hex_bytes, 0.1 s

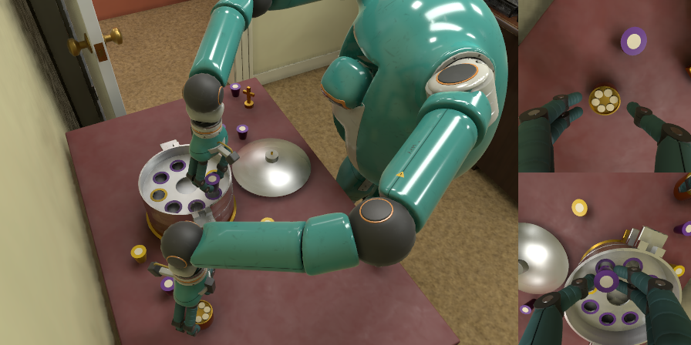R -103 734 622, 0 100 -2, -66 -2 -75, 24, tips 0 -20 145, 12 21 147, -12 21 147. L -121 823 363, -1 100 0, 34 0 94, 63, tips 0 40 146, 12 -40 147, -12 -39 147. Base. Camera 1680, 0 75 66, 100 0 0

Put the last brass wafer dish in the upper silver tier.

7F97FD875800800800EDA8008008008008008008008008007FC7FF8538008008008358007EA7FA80081C80080081B800800800800
